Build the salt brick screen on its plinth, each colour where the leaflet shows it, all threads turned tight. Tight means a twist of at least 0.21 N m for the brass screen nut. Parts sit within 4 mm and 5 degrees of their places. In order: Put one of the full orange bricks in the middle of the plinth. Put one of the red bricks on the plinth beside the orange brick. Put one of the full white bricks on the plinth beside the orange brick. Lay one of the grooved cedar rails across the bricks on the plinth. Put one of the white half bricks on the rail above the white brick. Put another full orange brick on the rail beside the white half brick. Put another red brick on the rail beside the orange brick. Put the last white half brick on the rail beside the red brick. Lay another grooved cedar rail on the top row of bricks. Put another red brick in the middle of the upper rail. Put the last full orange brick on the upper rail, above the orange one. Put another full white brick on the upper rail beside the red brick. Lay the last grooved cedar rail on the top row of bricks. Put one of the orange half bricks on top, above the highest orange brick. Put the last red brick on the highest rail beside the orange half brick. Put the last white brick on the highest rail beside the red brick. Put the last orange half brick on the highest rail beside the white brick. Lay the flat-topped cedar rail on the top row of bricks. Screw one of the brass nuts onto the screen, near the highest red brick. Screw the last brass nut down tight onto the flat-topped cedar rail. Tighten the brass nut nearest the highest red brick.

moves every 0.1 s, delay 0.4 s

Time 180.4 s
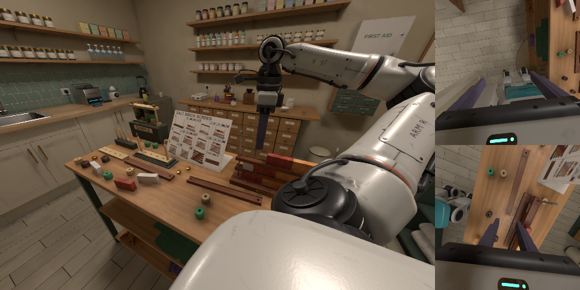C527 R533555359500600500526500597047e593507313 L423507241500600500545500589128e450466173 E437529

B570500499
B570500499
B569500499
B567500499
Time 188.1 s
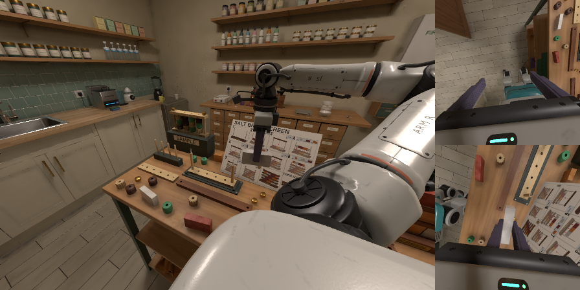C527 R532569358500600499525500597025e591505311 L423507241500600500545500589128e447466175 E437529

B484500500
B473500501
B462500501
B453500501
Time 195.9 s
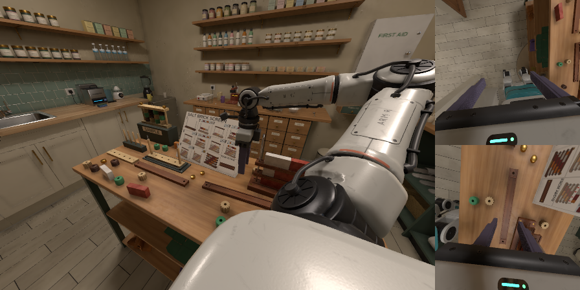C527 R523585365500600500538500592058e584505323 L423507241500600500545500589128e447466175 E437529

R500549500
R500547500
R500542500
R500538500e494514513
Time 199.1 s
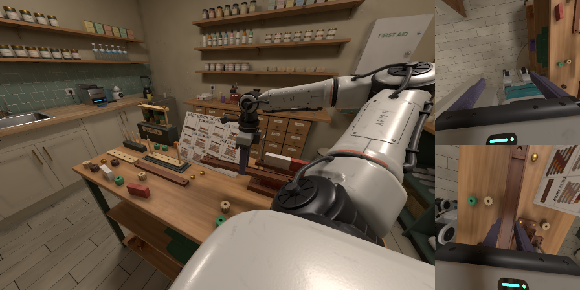C527 R524579365500600500538500592037e584505321 L423507241500600500545500589128e447466175 E437529

R542471514500503501500
R547481515500503500500
R546488516501503499500
R539492514
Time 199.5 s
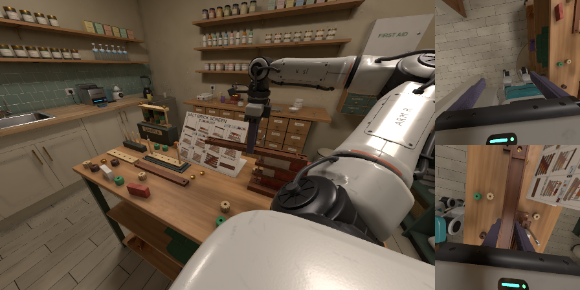C527 R534559369499600500540501591037e587502315 L423507241500600500545500589128e447466175 E437529

R530495511501501500500
R516498505
R505500501500501499500
hold
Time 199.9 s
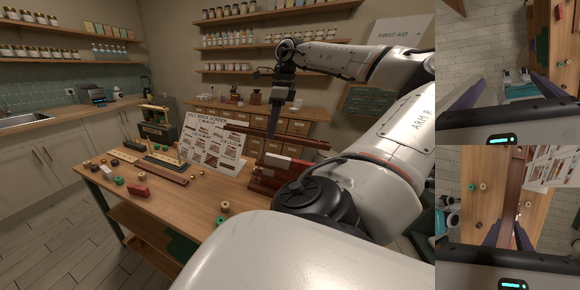C527 R553553376498600500544501590037e589502311 L423507241500600500545500589128e446466175 E437529

hold
hold
B499500500
B491500500
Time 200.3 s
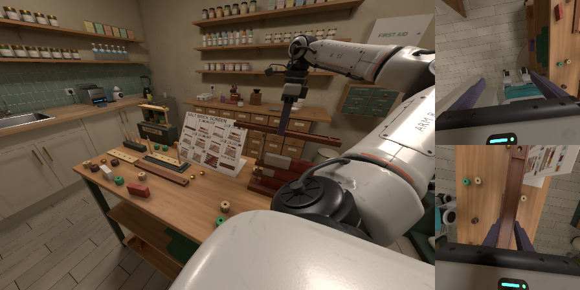C527 R557552377498600500545501589037e590502310 L423507241500600500545500589128e447466175 E437529

B476500500
B461500500
B452500500
B451500500
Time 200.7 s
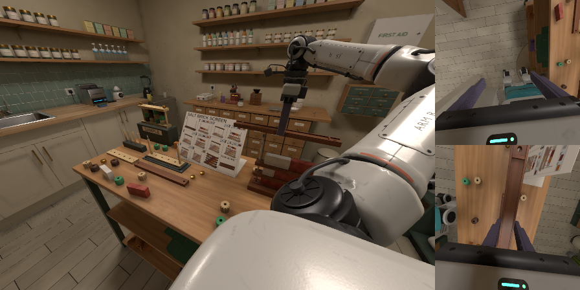C527 R557552377499600500545501589037e590502310 L423507241500600500545500589128e447466175 E437529

B457500501
R498500501 B471500501
B488500500
hold
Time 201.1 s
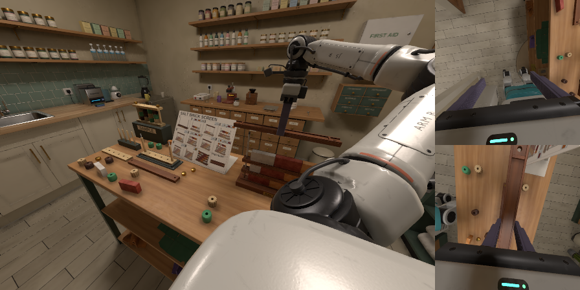C527 R557552377498600500545501589037e587502312 L423507241500600500545500589128e444467176 E437529

hold
hold
hold
hold
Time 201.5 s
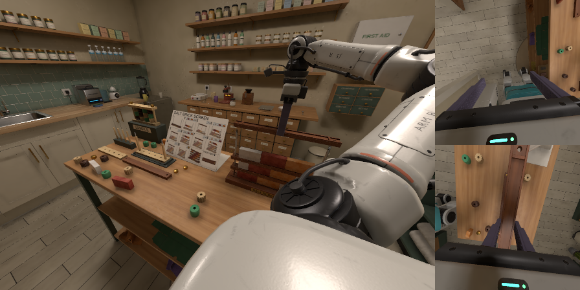C527 R557552377498600500545501589037e590502310 L423507241500600500545500589128e447466175 E437529

hold
hold
hold
hold
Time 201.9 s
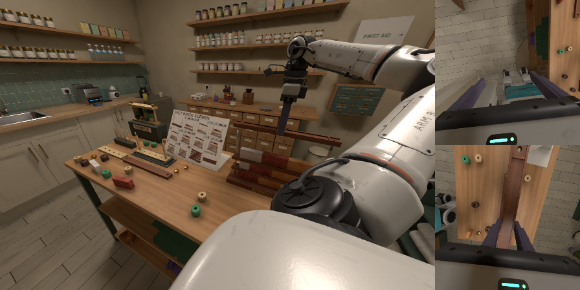C527 R557552377498600500545501589037e590502311 L423507241500600500545500589128e447466175 E437529

hold
hold
hold
hold
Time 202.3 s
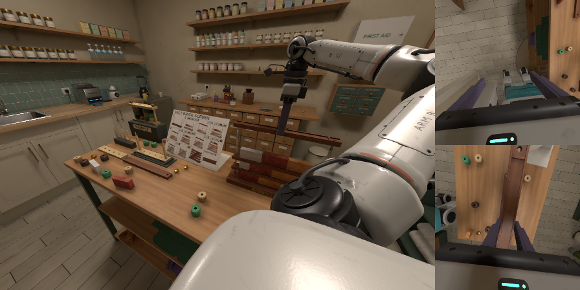C527 R557552377498600500545501589037e590502311 L423507241500600500545500589128e447466175 E437529

R500504500
R501507499500500501500
R501507499
R501505500
R500505500
R499505500
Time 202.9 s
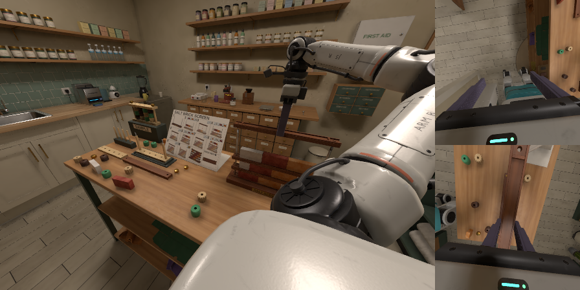C527 R558554377497600500545501589037e590503310 L423507241500600500545500589128e447466175 E437529

hold
hold
R500501500
R500502500500500499500
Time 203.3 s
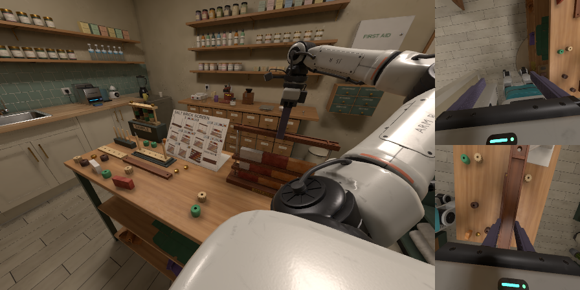C527 R557556377497600500545501589037e591504310 L423507241500600500545500589128e447466175 E437529

R500503500
R500502500499500499500
R500501500499500499500
hold
hold
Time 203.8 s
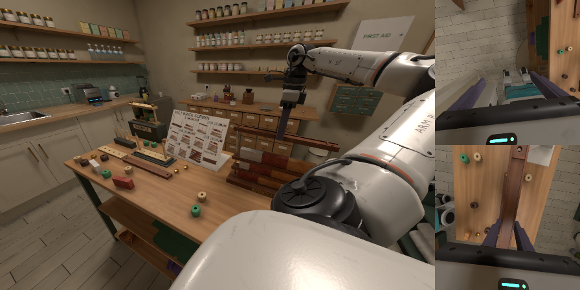C527 R557557377498600500545501589037e591504310 L423507241500600500545500589128e447466175 E437529

hold
hold
hold
hold
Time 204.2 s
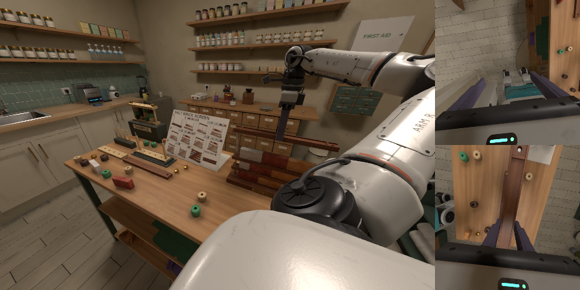C527 R557558377499600499545501589037e591504311 L423507241500600500545500589128e447466175 E437529

hold
R500505500
R500512500
R500519500
R500525500
R500529500
R500530500
R500524500
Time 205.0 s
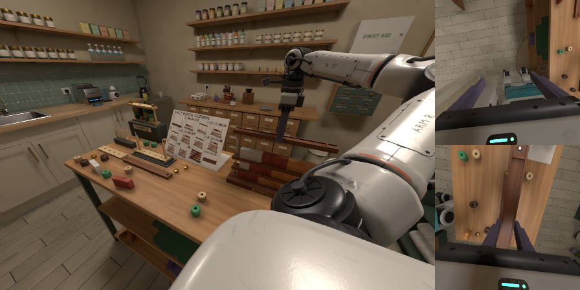C527 R557563377499600499545501589037e591505311 L423507241500600500545500589128e447466175 E437529

R500516500
R499511499
R500509500
hold
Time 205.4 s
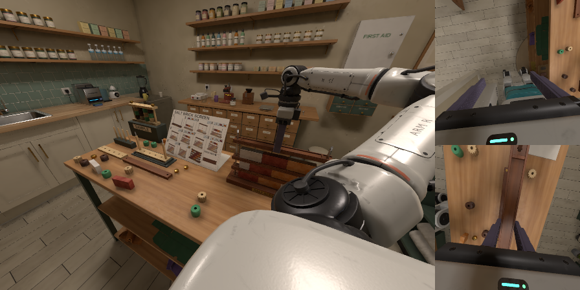C527 R558575377499600499545501589037e593508311 L423507241500600500545500589128e447466175 E437529

R500501500
hold
hold
R500501500500500500510
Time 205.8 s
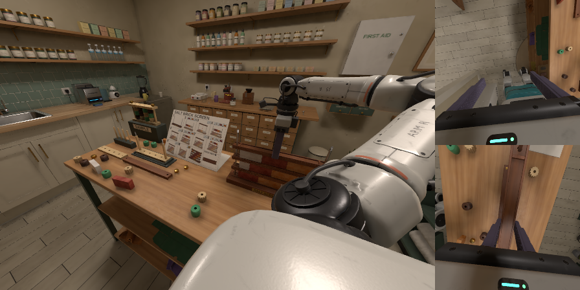C527 R558578377499600499545501589037e593509311 L423507241500600500545500589128e447466175 E437529

hold
hold
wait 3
R500493500
R500481500
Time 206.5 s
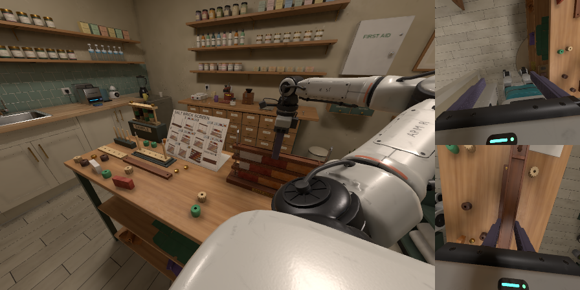C527 R558578377499600499545501589047e593509311 L423507241500600500545500589128e447466175 E437529

R495473496
R486471490500502500500
R476479482500503500500
R465494475500504500500
